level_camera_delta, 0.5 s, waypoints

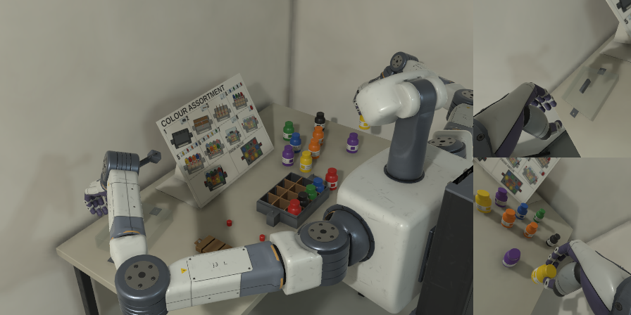R 444 932 1709, 0 100 0, -89 0 46, 22, tips 14 26 124, 24 63 125, 7 64 125, -9 40 58, -21 40 53. L -327 861 1070, 0 100 0, 68 0 -73, 30, tips 15 -24 124, 21 -69 126, 4 -69 125, -12 -70 122, -28 -72 109. Base. Camera 1833, -1 55 84, 100 2 0

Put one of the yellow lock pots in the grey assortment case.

R437458423499480493485t502514497i499492498m500494498r499503497l500502497 L500500500500500500499t500500500i500500500m500501500r500500500l500500500 B500501500
